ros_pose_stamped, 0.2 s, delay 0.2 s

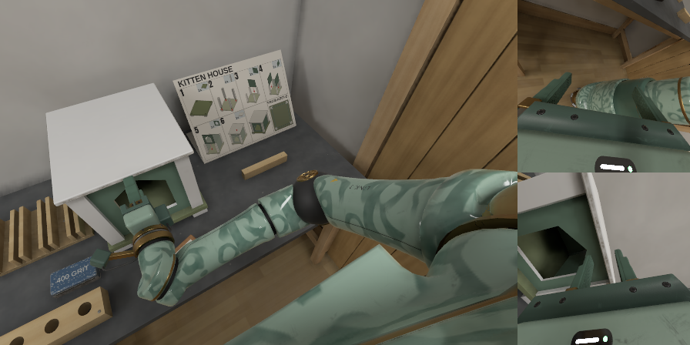R 493 35 1077, 100 2 0, 0 0 100, 40. L 109 351 786, 54 -58 -62, -41 -82 40, 110. Base. Head -30 51. Camera 92 -38 1517, 55 -31 -78, -50 -87 0
right_pose: {position: {x: 0.4925, y: 0.0349, z: 1.0772}, orientation: {x: 0.495, y: 0.504, z: 0.505, w: 0.497}}
right_gripper: {position: 0.0399}
left_pose: {position: {x: 0.1094, y: 0.3509, z: 0.7858}, orientation: {x: 0.890, y: -0.125, z: 0.340, w: 0.275}}
left_gripper: {position: 0.1100}
base: {forward: 0.0000, left: 0.0000, turn_left: 0.000}
head: {pan: -0.522, tilt: 0.889}

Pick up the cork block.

right_pose: {position: {x: 0.4790, y: 0.0343, z: 1.0772}, orientation: {x: 0.495, y: 0.502, z: 0.505, w: 0.498}}
left_pose: {position: {x: 0.1096, y: 0.3509, z: 0.7859}, orientation: {x: 0.890, y: -0.125, z: 0.340, w: 0.275}}
